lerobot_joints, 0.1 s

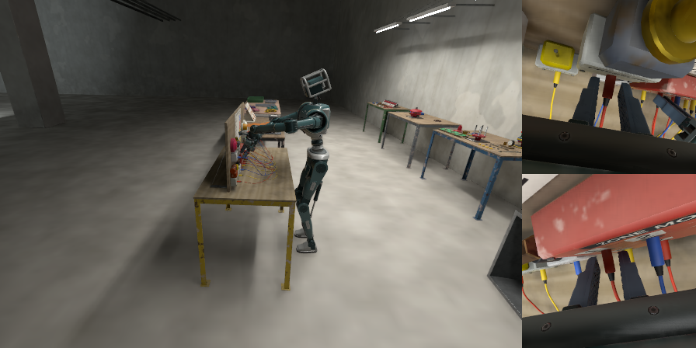R joints 70 3 -93 61 -126 44 -103, 603 99 123, 48 37 -79, 0 -91 -42, 24. L joints 94 53 -105 90 -99 48 -135, 603 269 233, 49 -18 -85, 0 -98 20, 24. Torso joints 487. Base. Camera 393 2216 835, 3 -93 -38, -100 -4 2
{"right_j1.pos": 70.4, "right_j2.pos": 2.5, "right_j3.pos": -92.6, "right_j4.pos": 61.0, "right_j5.pos": -125.9, "right_j6.pos": 44.3, "right_j7.pos": -102.6, "right_grip.pos": 22, "left_j1.pos": 93.7, "left_j2.pos": 52.9, "left_j3.pos": -104.8, "left_j4.pos": 89.9, "left_j5.pos": -99.3, "left_j6.pos": 48.3, "left_j7.pos": -135.1, "left_grip.pos": 22, "t1.pos": 487.3, "forward.pos": 0.0, "left.pos": 0.0, "turn_left.pos": 0.0}

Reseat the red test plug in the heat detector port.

{"right_j1.pos": 70.5, "right_j2.pos": 2.8, "right_j3.pos": -92.6, "right_j4.pos": 61.5, "right_j5.pos": -126.0, "right_j6.pos": 44.5, "right_j7.pos": -102.3, "right_grip.pos": 22, "left_j1.pos": 93.8, "left_j2.pos": 53.0, "left_j3.pos": -104.8, "left_j4.pos": 90.1, "left_j5.pos": -99.3, "left_j6.pos": 48.5, "left_j7.pos": -135.1, "left_grip.pos": 22, "t1.pos": 487.3, "forward.pos": 0.0, "left.pos": 0.0, "turn_left.pos": 0.0}
